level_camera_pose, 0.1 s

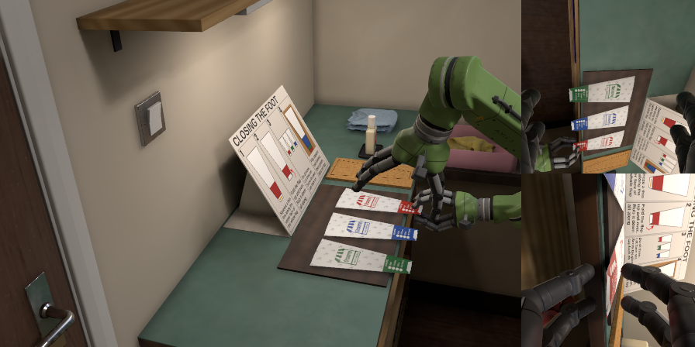R 378 783 1231, -91 17 38, -16 -99 6, 25, tips 19 -20 146, 18 21 147, -18 21 147, -18 -21 147. L 221 509 858, -24 93 28, -91 -32 27, 126, tips 19 74 147, 18 -74 146, -18 -74 146, -18 74 146. Base. Camera 1572, -3 46 89, 100 6 0
R594696558409517538484401506025t500500500i500500500m500500500r500500500 L555627464476593528409468527126t500500500i500500500m500500500r500500500 B500500500

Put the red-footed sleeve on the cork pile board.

R595696558409517538484402506025t500501500 Lt500501500i500500499
